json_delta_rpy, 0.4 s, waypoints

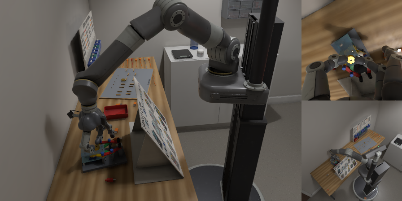R 588 374 938, 2 3 -100, -20 -98 -3, 17, tips 0 -23 159, 30 95 175, 0 17 160, -30 96 176. Base. Camera 221 1142 1611, 14 -86 -50, -99 -14 -4

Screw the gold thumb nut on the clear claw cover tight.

{"arm": {"position": {"x": -6.0, "y": 2.4, "z": -1.3}, "rotation": {"roll": 0.0, "pitch": 0.3, "yaw": 0.1}, "grip": 0.18, "thumb": {"thumb_x": 0.0, "thumb_y": -5.6, "thumb_z": -0.3}, "index": {"index_x": 0.0, "index_y": 2.0, "index_z": -1.0}, "middle": {"middle_x": 0.0, "middle_y": 6.2, "middle_z": 0.0}, "ring": {"ring_x": 0.0, "ring_y": 1.5, "ring_z": -0.8}}, "base": {"forward": -0.3, "left": 0.0, "turn_left": 0.1}}
